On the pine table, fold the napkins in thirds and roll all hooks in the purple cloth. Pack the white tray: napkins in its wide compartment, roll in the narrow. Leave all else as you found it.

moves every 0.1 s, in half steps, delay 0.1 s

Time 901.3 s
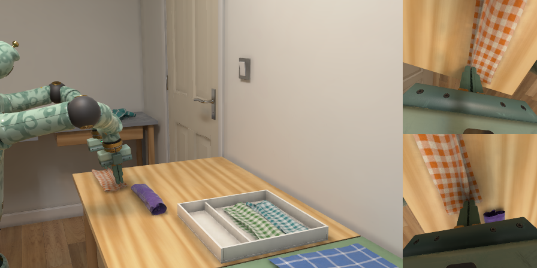C512 R426620620511599511590486541002e417544545 L404620667516599500410514458002e342549713

R499468498 L499468498
R498466497498500501500 L499464498
R497460500 L497460500
R497452500498500501500 L497452500500500503500
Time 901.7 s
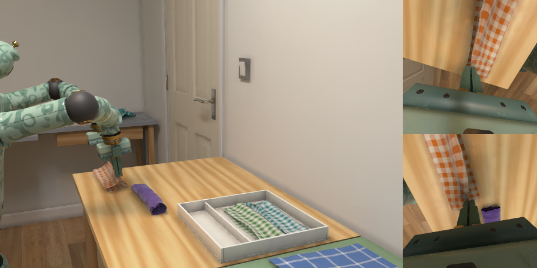C512 R426612620510599511590486541002e416540544 L403612667516599499410514458002e341545713

R497444500497500502500 L499444498498500504500
R499438498498500504500 L499438498496500505500
R500436500496500505500 L497436500496500505500
R499436498496500505500 L499434498499500506500
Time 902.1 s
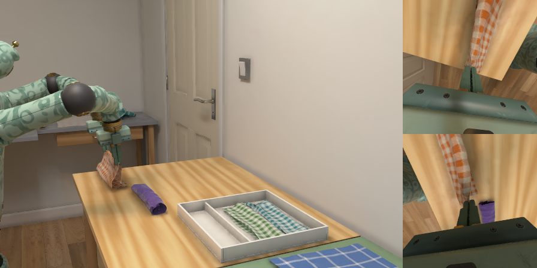C512 R425600619507599509590489542002e414534544 L403600667512599498410510458002e339538712

R499436498496500505500 L499434498499500506500
R499438498496500505500 L500440500496500505500
R500446500496500505500 L500446500496500505500
R502454503498500504500 L503452500498500504500
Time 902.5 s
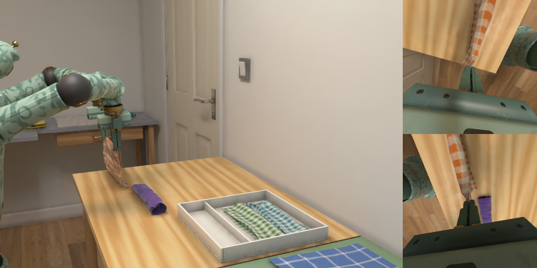C512 R425587619503600507591494542002e412528545 L403587667508600496410506458002e339532710

R511458504500500503500 L510458503500500503500
R519462508498500504500 L519462508498500504500
R529462515 L529464515
R537466519497500502500 L537464519500500503500
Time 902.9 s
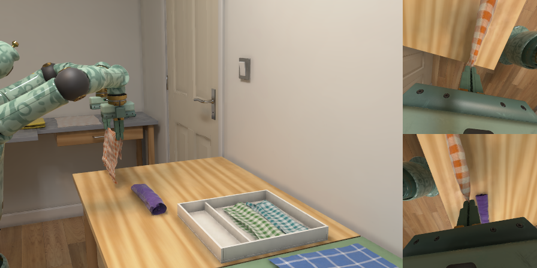C512 R429579621500600506591497542002e410524549 L407579669506600494409503458002e341528706

R543468520 L543466520500500503500
R545470519500500503500 L544470521500500503500
R542474518 L543474520500500503500
R533480517498500501500 L535480516
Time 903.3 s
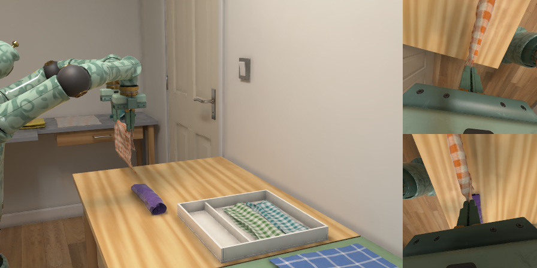C512 R438572625498600506591499542002e408524558 L416572673503600494409500458002e346526698

R524486512 L523486510
R512492506 L512492506
R504496502 L505496504
L500498500
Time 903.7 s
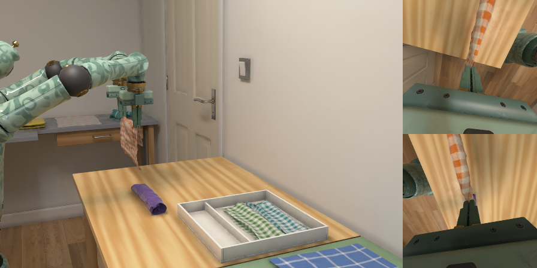C512 R442570627498600505591500542002e407524563 L420570675503600494409500458002e349526695

hold
hold
hold
hold
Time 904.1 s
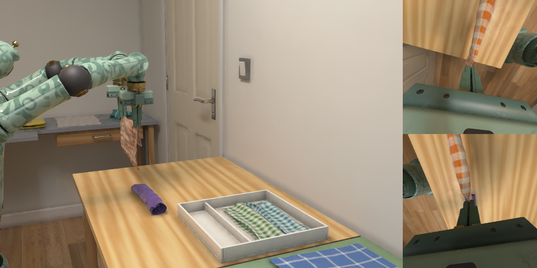C512 R442570627498600505591500542002e407524563 L420570675503600494409500458002e349526695

hold
hold
hold
hold
hold
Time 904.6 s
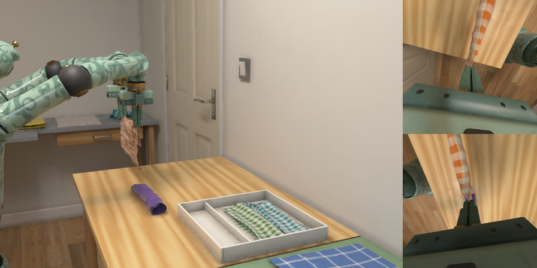C512 R442570627498600505591500542002e407524563 L420570675503600494409500458002e349526695

hold
hold
hold
B501497500
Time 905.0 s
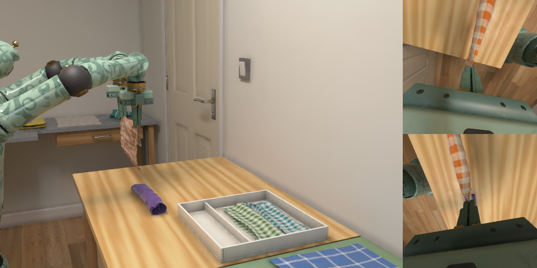C512 R442570627498600505591500542002e407524563 L420570675503600494409500458002e349526695

B502493500
L500498497 B504487500
B506482500
B507478501
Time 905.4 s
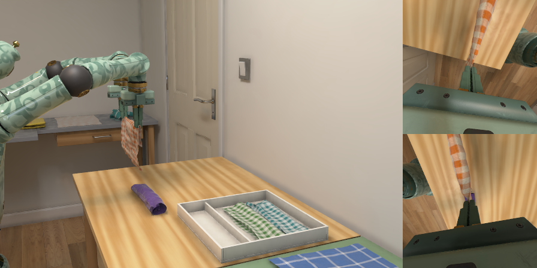C512 R444570624498600505591500542002e411524559 L422570672503600494409500458002e352526691

B508473501
B510469501
B511464501
B512460501
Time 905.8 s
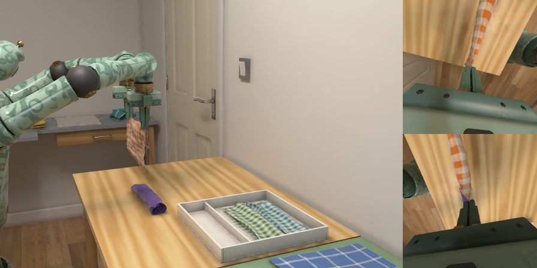C512 R453570615498600505591500542002e420524549 L430570663503600494409500458002e361526681

B513457501
B515454501
B516450501
B516447501
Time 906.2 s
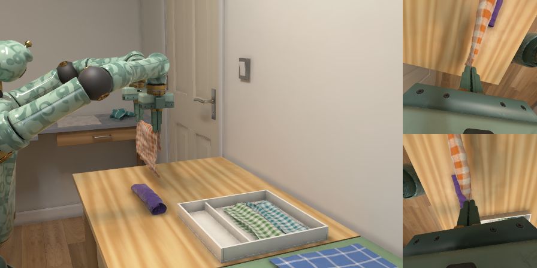C512 R466570601498600505590500543002e433524534 L443570649503600494410500457002e374526666

B517445501
B517444501
B518443501
B518441501
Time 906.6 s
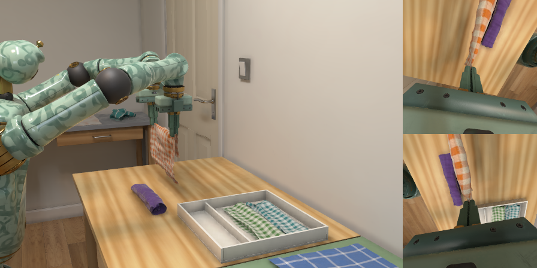C512 R482570583498600505590500543002e450524516 L459570630503600494410500457002e390526647

B519440501
B519440501
B518441502
B518442502
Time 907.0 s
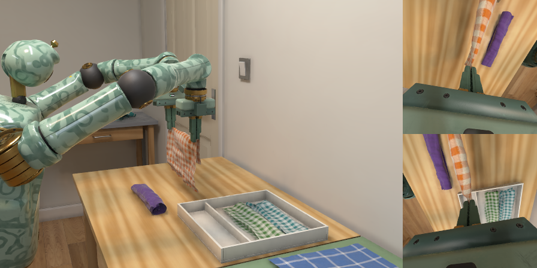C512 R500570564498600505590500543002e468524497 L477570611503600494410500457002e408526628

B518443501
B518444501
B517445501
B516448501
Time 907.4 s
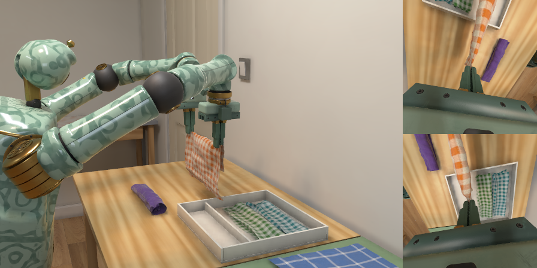C512 R517570546498600505590500544002e485524479 L494570593503600494410500456002e424526609

B515451501
B514454501
B513458501
B512462501
